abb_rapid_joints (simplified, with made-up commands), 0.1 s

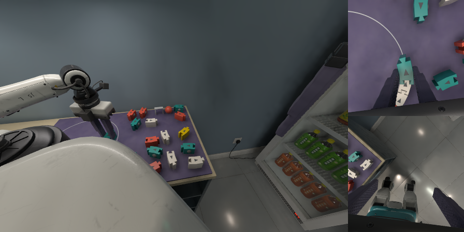R joints 135 18 -98 90 -47 97 -108, 371 -42 336, 0 0 -100, 0 -100 0, 128. L joints 93 133 -87 133 -88 95 39, 155 503 94, 0 0 -100, 63 -78 0, 32. Torso joints 388. Base. Head 46 40. Camera 129 61 486, 53 55 -64, 72 -70 0
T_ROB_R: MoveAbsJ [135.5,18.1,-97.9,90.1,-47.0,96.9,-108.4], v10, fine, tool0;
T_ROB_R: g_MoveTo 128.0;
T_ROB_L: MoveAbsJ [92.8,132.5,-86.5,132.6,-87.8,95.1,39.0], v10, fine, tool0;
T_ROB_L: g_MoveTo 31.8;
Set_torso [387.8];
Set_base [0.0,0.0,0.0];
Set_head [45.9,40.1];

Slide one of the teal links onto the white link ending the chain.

T_ROB_L: MoveAbsJ [92.8,132.6,-87.0,132.6,-88.1,94.8,38.5], v20, fine, tool0;
T_ROB_L: g_MoveTo 20.6;
